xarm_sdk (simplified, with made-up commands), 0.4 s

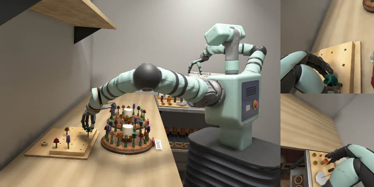R 456 -363 310, 0 0 -100, 100 0 0, 81, tips 13 -10 103, 18 89 104, 3 90 105. L 474 511 69, 0 0 -100, -100 2 0, 26, tips 13 -20 104, 20 -59 105, 5 -59 105. Base. Camera -383 1085 454, 67 -71 -20, -72 -69 7
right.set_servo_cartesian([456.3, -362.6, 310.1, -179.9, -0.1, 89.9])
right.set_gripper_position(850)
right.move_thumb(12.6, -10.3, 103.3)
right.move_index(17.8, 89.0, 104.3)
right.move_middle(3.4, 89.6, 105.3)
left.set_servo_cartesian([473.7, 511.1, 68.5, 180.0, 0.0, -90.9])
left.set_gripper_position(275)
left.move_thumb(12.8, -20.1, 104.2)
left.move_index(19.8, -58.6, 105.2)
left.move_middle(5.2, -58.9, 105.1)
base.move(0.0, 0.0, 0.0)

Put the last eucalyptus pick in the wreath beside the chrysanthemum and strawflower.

right.set_servo_cartesian([456.1, -362.5, 310.2, -180.0, -0.1, 89.9])
left.set_servo_cartesian([473.6, 511.1, 68.7, 180.0, 0.0, -90.9])
left.set_gripper_position(147)
left.move_thumb(12.8, -25.6, 104.2)
left.move_index(19.8, -52.1, 105.0)
left.move_middle(5.2, -52.5, 104.9)
